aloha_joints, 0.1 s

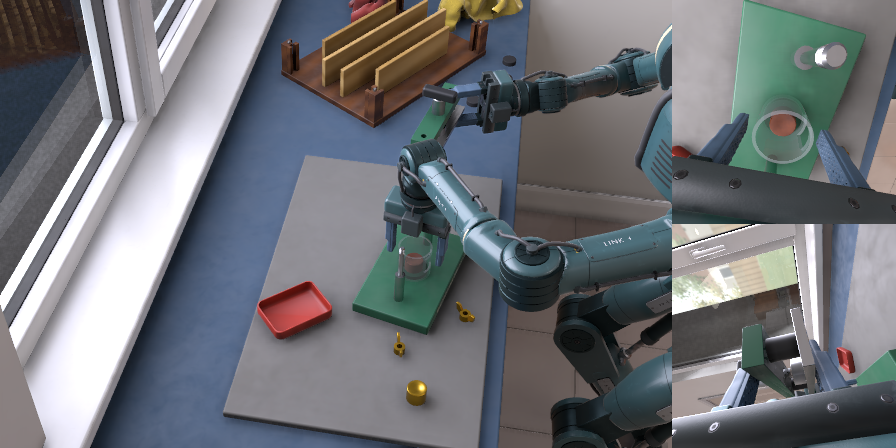R joints 16 47 -34 131 -11 -34 -33, 500 -137 215, 91 41 0, 0 0 -100, 52. L joints 84 28 -90 84 86 -87 -46, 513 116 86, -1 -1 -100, -98 21 0, 80. Torso joints 325. Base. Camera 429 1337 1305, 13 -71 -69, -98 -19 1
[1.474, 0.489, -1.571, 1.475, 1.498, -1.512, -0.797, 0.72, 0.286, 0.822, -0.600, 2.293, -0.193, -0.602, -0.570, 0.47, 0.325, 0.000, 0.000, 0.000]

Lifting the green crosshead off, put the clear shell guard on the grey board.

[1.474, 0.489, -1.571, 1.475, 1.499, -1.513, -0.797, 0.70, 0.267, 0.804, -0.581, 2.293, -0.218, -0.583, -0.552, 0.11, 0.326, 0.000, 0.000, 0.000]
